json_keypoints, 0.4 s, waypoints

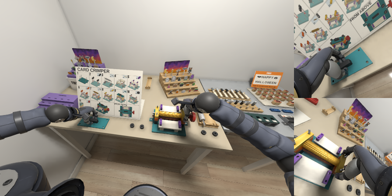R 518 -94 89, 0 0 -100, 99 11 0, 67, tips 15 5 125, 24 87 125, 6 87 125, -10 40 63, -21 39 57. L 393 428 20, 1 1 -100, -99 -10 -1, 20, tips 16 -31 122, 23 -66 124, 6 -66 124, -10 -40 64, -21 -40 57. Base. Camera 131 21 522, 72 18 -67, 25 -97 0
{"right": {"points": [518.3, -93.9, 209.1, 475.3, -98.5, 89.0, 561.5, -89.2, 89.1], "thumb": [15.1, 5.3, 124.7], "index": [23.5, 87.1, 125.5], "middle": [6.5, 87.0, 125.2], "ring": [-10.0, 40.1, 62.8], "little": [-20.8, 39.3, 56.7]}, "left": {"points": [392.2, 427.3, 140.0, 373.0, 426.4, 19.8, 413.2, 430.5, 20.1], "thumb": [15.7, -30.7, 122.5], "index": [23.0, -65.9, 124.2], "middle": [5.8, -66.4, 123.5], "ring": [-10.2, -40.5, 63.7], "little": [-21.1, -39.6, 57.3]}, "base": [0.0, 0.0, 0.000]}

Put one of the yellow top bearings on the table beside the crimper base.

{"right": {"points": [518.6, -93.8, 209.6, 482.8, -97.6, 89.5, 554.4, -89.8, 89.6], "thumb": [16.0, 29.2, 122.6], "index": [22.5, 74.6, 124.4], "middle": [6.4, 75.1, 123.5], "ring": [-9.9, 40.0, 58.8], "little": [-20.6, 39.5, 53.3]}, "left": {"points": [392.4, 426.9, 187.9, 364.7, 425.2, 67.7, 422.1, 431.0, 68.2], "thumb": [15.0, -19.6, 124.4], "index": [24.2, -71.6, 125.4], "middle": [5.9, -71.2, 125.0], "ring": [-10.2, -40.4, 65.9], "little": [-21.2, -39.3, 59.2]}, "base": [0.1, 0.0, 0.000]}
